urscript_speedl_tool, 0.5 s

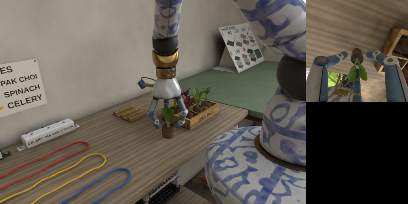R 29 333 657, 0 100 0, 88 0 48, 54, tips 0 -35 147, 30 18 147, -30 18 147. Base. Camera 1186, -2 37 93, 100 5 0

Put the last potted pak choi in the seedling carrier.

speedl(in_tool([0.001, 0.000, 0.023, 0.00, 0.00, 0.00]), a=5)
rq_move(161)
set_thumb([0.000, 0.002, 0.000])
set_index([-0.003, -0.002, 0.000])
set_middle([0.003, -0.002, 0.000])
set_base([0.000, 0.000, 0.000])
